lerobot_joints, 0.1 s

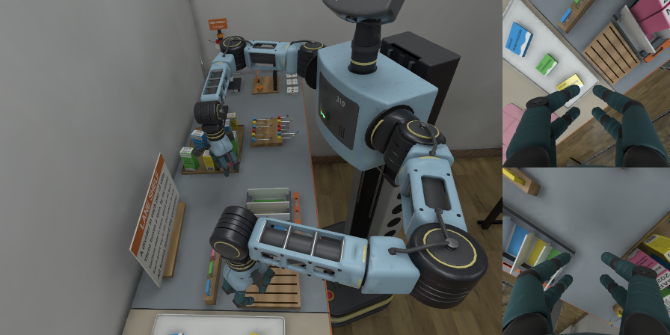R joints 94 46 -99 110 -86 83 -42, 428 -147 961, -6 3 -100, 26 -96 -5, 41, tips 19 -29 131, 19 28 131, -19 29 131, -19 -29 131. L joints 99 63 -97 101 -85 91 -119, 479 308 1017, 0 0 -100, -92 -40 0, 17, tips 19 16 131, 19 -16 131, -19 -17 131, -19 16 131. Torso joints 723. Base. Camera 490 596 1656, -14 -70 -70, -95 30 -12
{"right_j1.pos": 93.6, "right_j2.pos": 45.9, "right_j3.pos": -99.3, "right_j4.pos": 110.2, "right_j5.pos": -86.2, "right_j6.pos": 82.6, "right_j7.pos": -41.8, "right_grip.pos": 37, "right_thumb_x.pos": 18.6, "right_thumb_y.pos": -29.2, "right_thumb_z.pos": 130.7, "right_index_x.pos": 18.6, "right_index_y.pos": 28.4, "right_index_z.pos": 131.0, "right_middle_x.pos": -18.6, "right_middle_y.pos": 28.6, "right_middle_z.pos": 130.9, "right_ring_x.pos": -18.6, "right_ring_y.pos": -28.5, "right_ring_z.pos": 130.8, "left_j1.pos": 99.5, "left_j2.pos": 63.4, "left_j3.pos": -96.9, "left_j4.pos": 100.6, "left_j5.pos": -85.4, "left_j6.pos": 90.7, "left_j7.pos": -119.3, "left_grip.pos": 15, "left_thumb_x.pos": 18.5, "left_thumb_y.pos": 16.4, "left_thumb_z.pos": 131.0, "left_index_x.pos": 18.6, "left_index_y.pos": -16.4, "left_index_z.pos": 131.0, "left_middle_x.pos": -18.6, "left_middle_y.pos": -16.8, "left_middle_z.pos": 130.8, "left_ring_x.pos": -18.6, "left_ring_y.pos": 16.4, "left_ring_z.pos": 130.6, "t1.pos": 723.3, "forward.pos": 0.0, "left.pos": 0.0, "turn_left.pos": 0.0}

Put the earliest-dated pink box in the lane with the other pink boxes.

{"right_j1.pos": 93.9, "right_j2.pos": 59.5, "right_j3.pos": -101.6, "right_j4.pos": 114.4, "right_j5.pos": -89.3, "right_j6.pos": 82.3, "right_j7.pos": -33.3, "right_grip.pos": 37, "right_thumb_x.pos": 18.6, "right_thumb_y.pos": -29.0, "right_thumb_z.pos": 130.7, "right_index_x.pos": 18.6, "right_index_y.pos": 28.7, "right_index_z.pos": 131.0, "right_middle_x.pos": -18.6, "right_middle_y.pos": 28.6, "right_middle_z.pos": 130.9, "right_ring_x.pos": -18.6, "right_ring_y.pos": -28.4, "right_ring_z.pos": 130.8, "left_j1.pos": 99.2, "left_j2.pos": 63.3, "left_j3.pos": -97.1, "left_j4.pos": 100.6, "left_j5.pos": -85.7, "left_j6.pos": 90.4, "left_j7.pos": -119.3, "left_grip.pos": 15, "left_thumb_x.pos": 18.5, "left_thumb_y.pos": 16.1, "left_thumb_z.pos": 130.5, "left_index_x.pos": 18.6, "left_index_y.pos": -16.7, "left_index_z.pos": 131.1, "left_middle_x.pos": -18.6, "left_middle_y.pos": -16.1, "left_middle_z.pos": 130.7, "left_ring_x.pos": -18.6, "left_ring_y.pos": 15.8, "left_ring_z.pos": 130.5, "t1.pos": 726.3, "forward.pos": 0.1, "left.pos": 0.1, "turn_left.pos": 0.0}
